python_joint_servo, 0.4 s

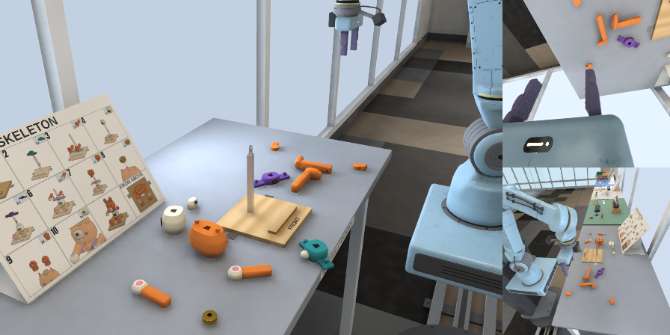R joints -14 8 -32 98 -23 92 -44, 452 -92 337, -2 2 -100, 3 100 2, 72. Torso joints 466. Camera 103 1110 599, 41 -80 -44, -89 -46 0
arm.servo_j([-0.252, 0.134, -0.552, 1.716, -0.393, 1.601, -0.764])
arm.gripper.move(0.072)
torso.move(0.466)

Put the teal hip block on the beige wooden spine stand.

arm.servo_j([-0.388, 0.141, -0.461, 1.796, -0.337, 1.625, -0.433])
